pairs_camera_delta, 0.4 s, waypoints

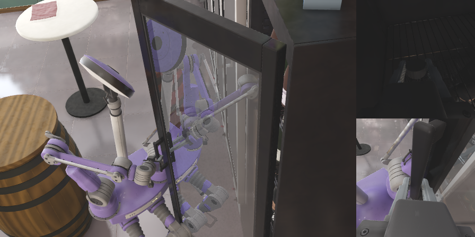R -97 188 2014, 23 -24 94, 97 7 -22, 25. L 617 -61 1910, 87 37 31, -4 69 -72, 39. Camera 2464, -11 -72 -69

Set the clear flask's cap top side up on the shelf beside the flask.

R: position x=+1 y=+0 z=+0 rotation rx=+0.2 ry=+0.3 rz=+0.3 grip=-23 | L: position x=-1 y=+6 z=+9 rotation rx=+0.1 ry=-2.4 rz=+0.5 grip=-2
